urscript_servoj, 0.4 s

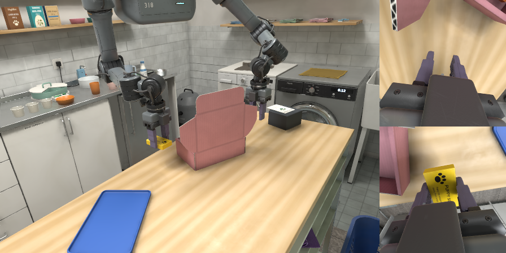R joints -18 -4 1 111 -53 -95 30, 298 -174 120, 0 0 -100, 34 -94 0, 50. L joints 17 45 -42 103 -84 -45 48, 337 266 125, 0 0 -100, -97 -24 0, 35. Torso joints 687. Base. Camera 1127 -501 559, -80 44 -40, 50 86 -6
servoj([-0.3155, -0.0771, 0.0224, 1.9402, -0.9177, -1.6602, 0.5189]) # right
rq_move(120) # right
servoj([0.2918, 0.7827, -0.7295, 1.7987, -1.4615, -0.7933, 0.8299]) # left
rq_move(161) # left
set_torso([0.687])
set_base([0.000, 0.000, 0.0000])

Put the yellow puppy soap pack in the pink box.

servoj([-0.2115, 0.0129, -0.3547, 1.8420, -0.7066, -1.6625, 0.9592]) # right
rq_move(126) # right
servoj([0.2912, 0.7834, -0.7293, 1.7995, -1.4605, -0.7935, 0.8294]) # left
